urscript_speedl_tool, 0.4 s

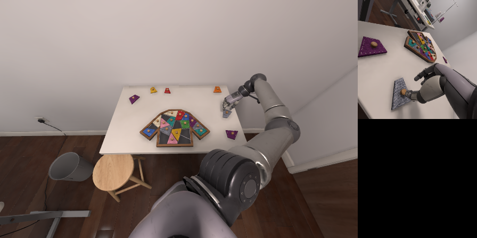R 287 548 449, -1 100 -1, -98 -1 -19, 18, tips 13 18 105, 13 61 105, 6 36 62, -8 34 55. Base. Head -40 55. Camera 602, 0 82 57, 100 0 0

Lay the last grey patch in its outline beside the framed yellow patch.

speedl(in_tool([0.000, -0.008, 0.011, 0.01, -0.01, 0.01]), a=5)
rq_move(198)
set_thumb([0.000, 0.000, 0.000])
set_index([0.000, 0.000, 0.000])
set_middle([0.000, 0.000, 0.000])
set_ring([0.000, 0.000, 0.000])
set_base([0.000, 0.000, 0.000])
set_head([0.00, 0.00])
